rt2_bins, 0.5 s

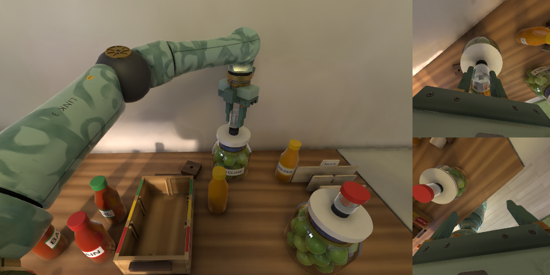R 425 -234 278, 0 0 -100, 0 -100 0, 110. L 640 196 223, 0 0 -100, -30 -96 0, 35. Base. Head 29 37. Camera 168 42 525, 70 38 -60, 48 -88 0

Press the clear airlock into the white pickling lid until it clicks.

0 128 128 128 128 128 128 0 128 128 117 128 128 128 255 128 128 128 128 128
